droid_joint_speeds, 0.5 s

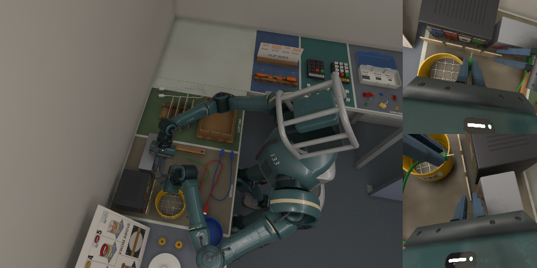R joints 64 13 -60 70 -103 70 -46, 570 41 53, 12 58 -81, 99 -3 12, 14. L joints 78 38 -81 109 -128 83 69, 529 127 90, 52 -2 -86, -3 -100 0, 10. Torso joints 304. Base. Camera 354 508 1221, 4 -50 -87, -99 -15 4

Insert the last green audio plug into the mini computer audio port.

[0.00, 0.00, 0.00, 0.00, 0.00, 0.00, 0.00, 1.00, 0.00, 0.00, 0.00, 0.00, 0.00, 0.00, 0.00, 1.00, 0.000, 0.000, 0.000, 0.000]
